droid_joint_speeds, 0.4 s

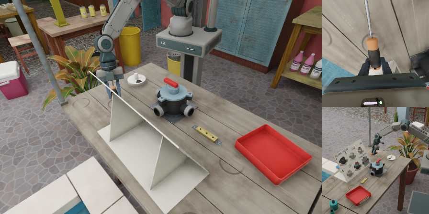R joints -4 57 -11 73 35 43 107, 738 36 63, 21 24 -95, -74 67 0, 31. Torso joints 593. Camera 1201 613 581, -63 -44 -65, -55 83 -3

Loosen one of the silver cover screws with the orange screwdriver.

[-0.09, -0.46, 0.01, 0.27, -0.37, 0.48, -0.45, 1.00, 0.000]
